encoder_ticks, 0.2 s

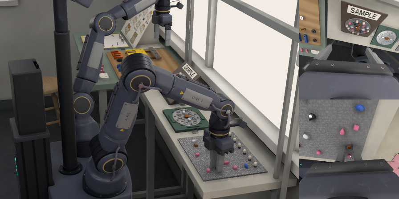R joints 2 10 -10 105 -20 62 -8, 407 -326 17, 0 0 -100, 10 -99 0, 24. L joints -2 24 -3 42 -21 112 -9, 491 351 259, 0 0 -100, 0 -100 0, 110. Torso joints 378. Base. Camera -297 -1476 857, 34 85 -41, 93 -37 1
2066,2165,1940,3238,1817,2758,1960,24,2030,2319,2016,2523,1815,3326,1942,110,378,0,0,2048

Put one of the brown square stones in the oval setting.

2067,2167,1939,3237,1817,2757,1959,1,2030,2319,2016,2523,1815,3326,1942,110,378,0,0,2048
